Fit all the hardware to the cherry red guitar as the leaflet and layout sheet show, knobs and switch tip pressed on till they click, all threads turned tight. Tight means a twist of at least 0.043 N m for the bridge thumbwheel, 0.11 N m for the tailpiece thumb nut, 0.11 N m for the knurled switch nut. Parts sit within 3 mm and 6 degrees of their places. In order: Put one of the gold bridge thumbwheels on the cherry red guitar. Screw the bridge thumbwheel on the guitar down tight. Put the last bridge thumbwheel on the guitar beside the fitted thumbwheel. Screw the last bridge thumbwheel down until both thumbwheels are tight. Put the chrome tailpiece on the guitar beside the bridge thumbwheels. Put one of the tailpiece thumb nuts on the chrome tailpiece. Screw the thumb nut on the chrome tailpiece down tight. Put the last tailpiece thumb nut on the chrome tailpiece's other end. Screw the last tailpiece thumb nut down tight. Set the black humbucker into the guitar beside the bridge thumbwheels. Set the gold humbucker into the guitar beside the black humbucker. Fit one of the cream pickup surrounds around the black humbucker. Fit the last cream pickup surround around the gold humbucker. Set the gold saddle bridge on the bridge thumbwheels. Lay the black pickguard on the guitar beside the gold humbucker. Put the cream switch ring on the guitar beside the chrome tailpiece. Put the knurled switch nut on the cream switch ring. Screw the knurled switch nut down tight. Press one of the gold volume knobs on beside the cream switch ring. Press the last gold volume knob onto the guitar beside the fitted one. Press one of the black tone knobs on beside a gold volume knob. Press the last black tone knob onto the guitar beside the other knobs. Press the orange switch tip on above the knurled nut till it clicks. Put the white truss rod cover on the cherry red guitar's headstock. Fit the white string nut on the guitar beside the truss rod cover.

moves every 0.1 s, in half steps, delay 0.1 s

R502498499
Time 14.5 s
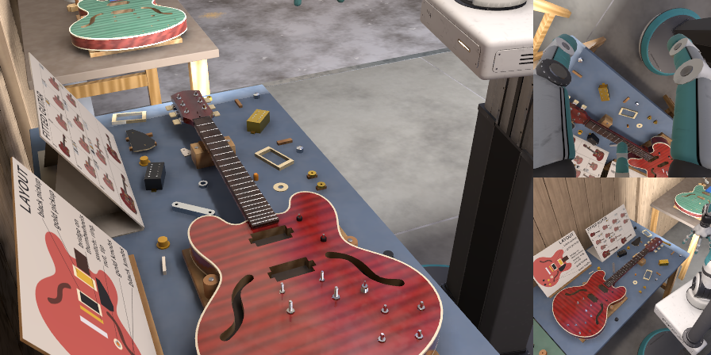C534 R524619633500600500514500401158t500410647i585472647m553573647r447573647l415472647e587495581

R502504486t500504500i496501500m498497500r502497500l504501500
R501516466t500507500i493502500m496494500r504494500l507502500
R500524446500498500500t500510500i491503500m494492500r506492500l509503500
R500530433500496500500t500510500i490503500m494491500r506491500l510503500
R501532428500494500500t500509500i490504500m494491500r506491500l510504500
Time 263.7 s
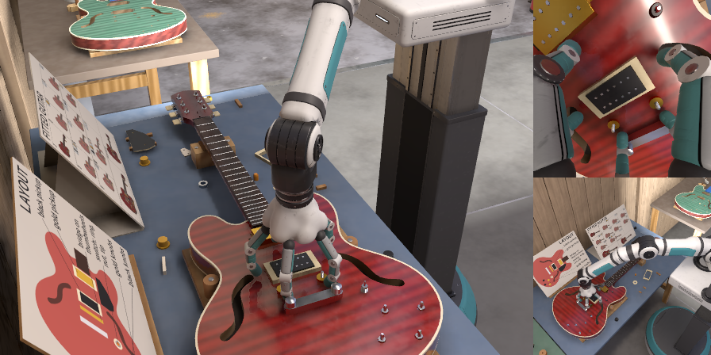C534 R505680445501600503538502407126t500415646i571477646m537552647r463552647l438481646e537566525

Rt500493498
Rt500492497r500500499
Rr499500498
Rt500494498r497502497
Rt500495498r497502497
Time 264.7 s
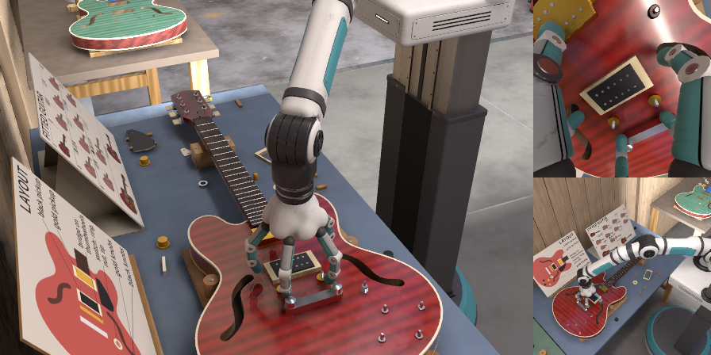C534 R505677445501600503538502407139t500398641i571477646m537552647r460553644l439481646e537563526

R499460599500508500500
R499472617500512500500
R498482624500516500500
R499488626500518500500t500501500
R499492626500518500500
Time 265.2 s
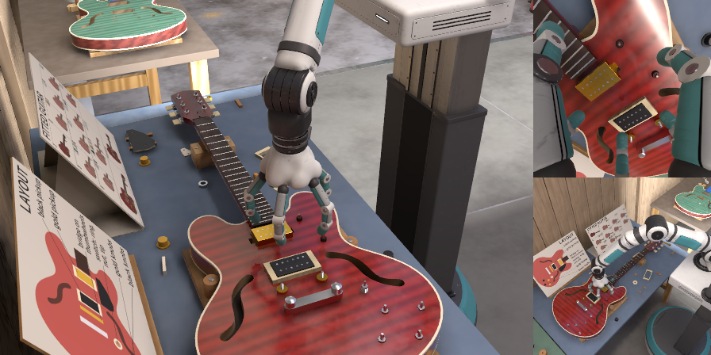C534 R504669470501600502529502404138t500398641i571477646m537552647r462552647l440481647e535536537

R497496627501520502500
R499496626501520502500
R499498626502518499500
R499498626502518499500t500499500
R499498626500518500500
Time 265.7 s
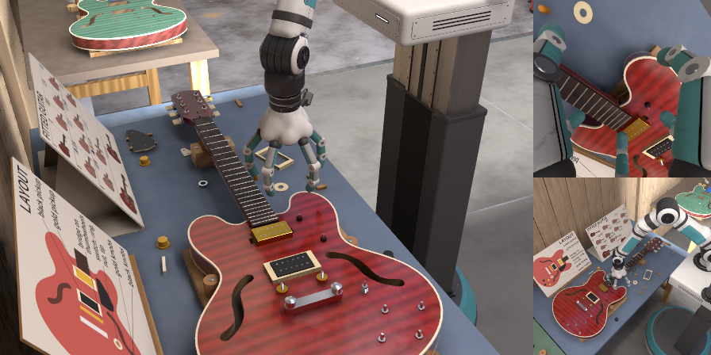C534 R502668503500600501512501401137t500399641i571477646m537552647r462552647l440481647e533520551

R499500626500518500500
R499502626500520500500
R498506624501520502500
R498510624501518502500
R498520624500518500500
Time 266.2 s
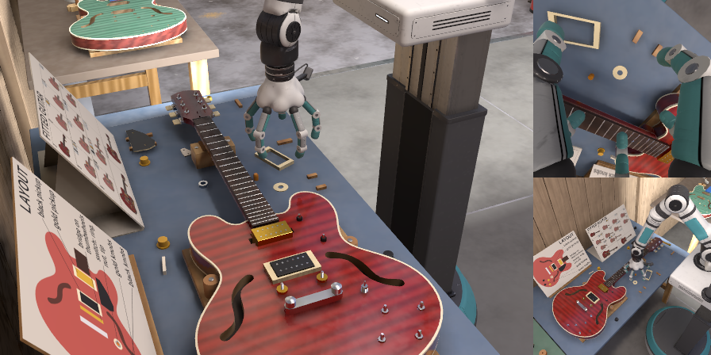C534 R501669536500600500494500400137t500398641i571477646m537552647r462552647l440481647e528512565

R499532622500518500500
R500548601500514500500
R500564576500512500500
R501566547
R501554520503504501500
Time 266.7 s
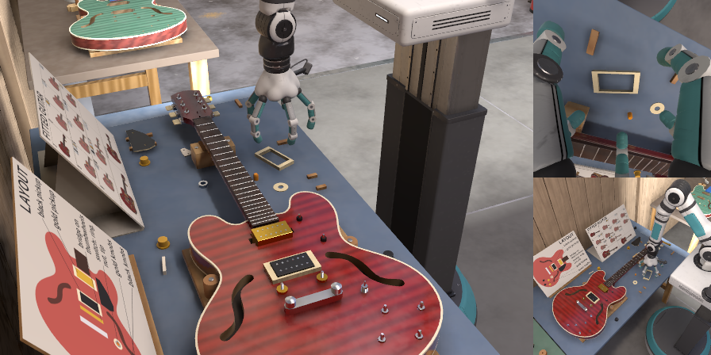C534 R500680564501600499480500402137t500398641i571477646m537552647r462552647l440481647e515517574

R501532506
R502512504
hold
hold
R501500502
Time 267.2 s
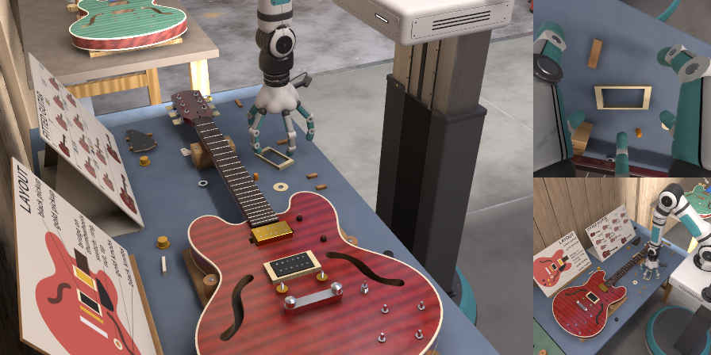C534 R500688566500600500478500402137t500398641i571477646m537552647r462552647l440481647e509524572

hold
R503502501
R503508501498500501500
R503516501
R503522501
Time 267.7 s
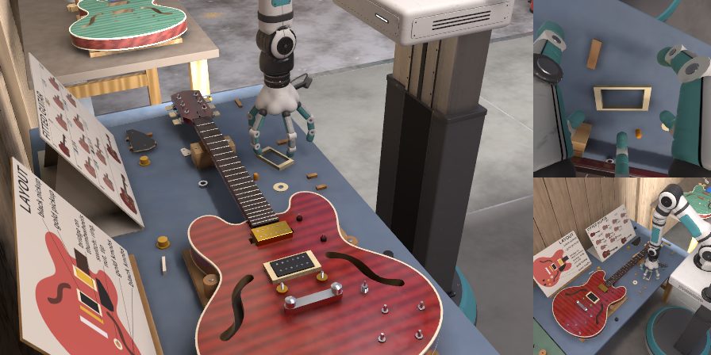C534 R500689566500600500478500402137t500398641i571477646m537552647r462552647l440481647e508525571

R501526502
R501528502
R501526502
R502522504
R502516504
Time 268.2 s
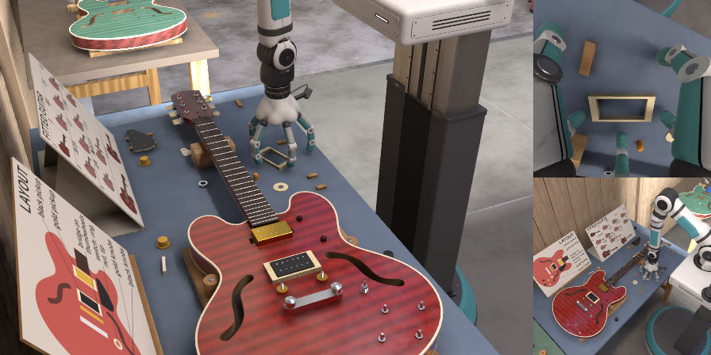C534 R500696566500600500478500402137t500398641i571477646m537552647r462552647l440481647e504531569

hold
hold
R501502502m494490500l503501500
Rm491486499r501499499l515505499
Rm491487499l514505500
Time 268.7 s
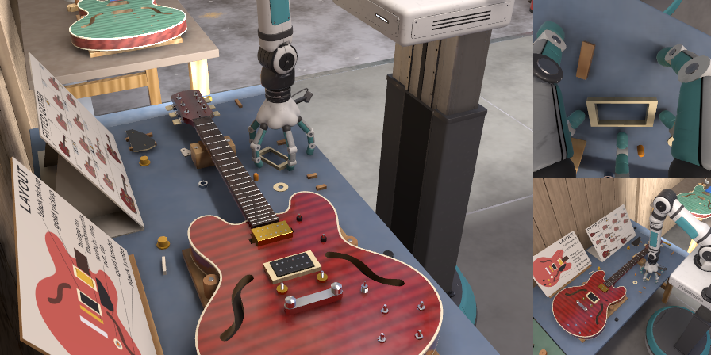C534 R500698566500600500478499402137t500398641i571477646m537551647r463551647l440480646e503533569

Rm496495500l510504500
Rm500502500r500501500l503501501
Rm499502500l501500501
Rm499502501r499501501l500499501
Rm500501501l498498501
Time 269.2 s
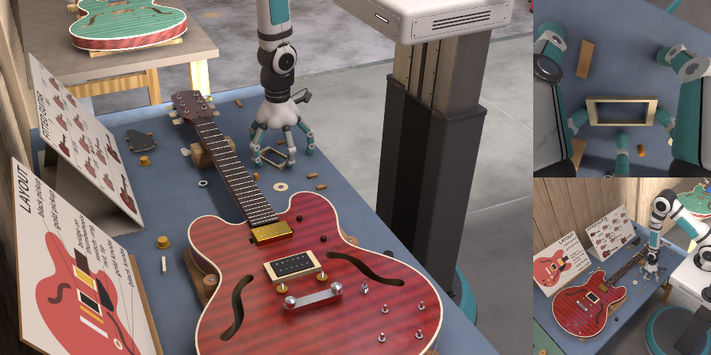C534 R499698566499600500479499402131t500398641i572477646m533544646r463551646l447482646e503533568

Rt500499500m500500501l497497501
Rm502501500l495496500
Rm504503500l494495500
Rm505504500l492494500
Rm506505500
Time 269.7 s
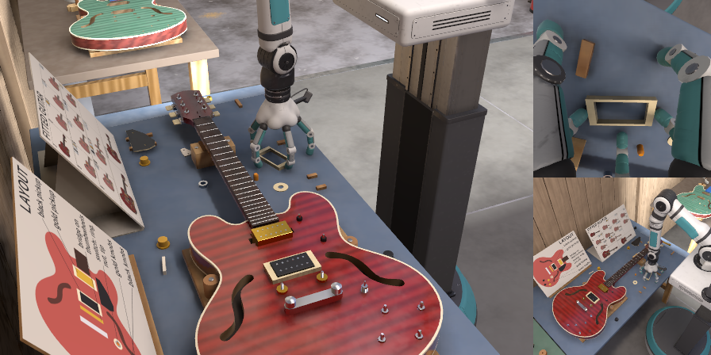C534 R500697566499600499479499402133t500397641i572477646m533545647r463552647l445481647e503533568

Rt500501500l494496500
R504494504
R504482504
R501464502500496500500
R500448496500492500500
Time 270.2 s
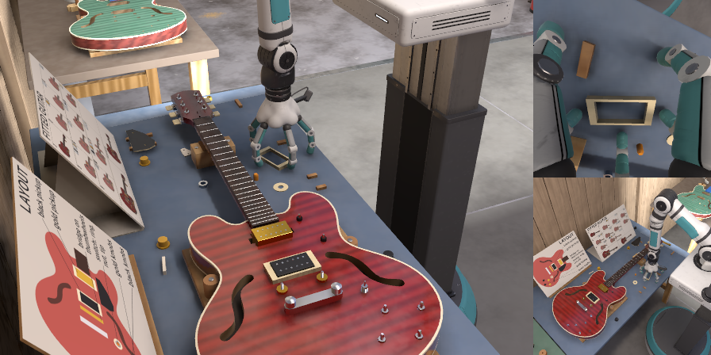C534 R500696566500600500479500402137t500398641i572477646m538550647r463552647l439476647e504532569

R502450490500488500500
R500472491
hold
hold
R502500504
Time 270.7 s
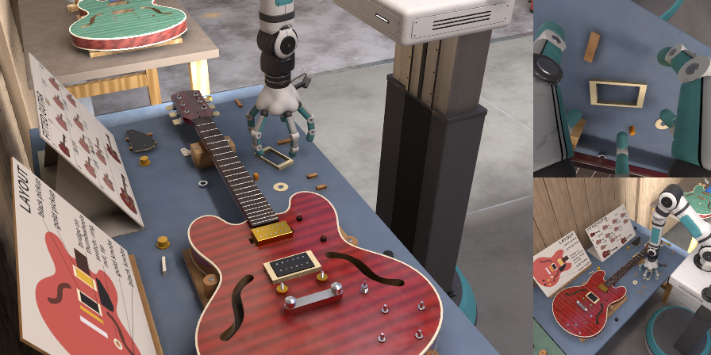C534 R500687564500600500485500401137t500398641i572477646m538550647r463552647l438476647e510524570

hold
hold
R503488505500500500500t500505502i503499500m505509500r494508500l490500500
R502478508t500521506i506498500m509516500r490514500l485499500
R501482511500504500500m509515500l486499500
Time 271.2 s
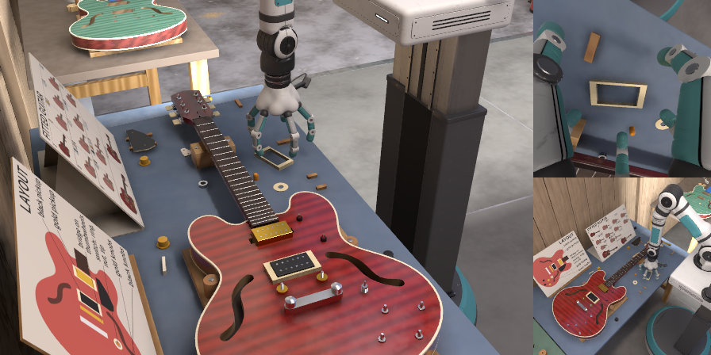C534 R500687564500600500485500401138t500399641i572477646m539551647r462553647l437476647e510523571

R501494511500508500500
R500504509500510500500
R501508506500508500500
R501512506500506500500
R502514504500504500500
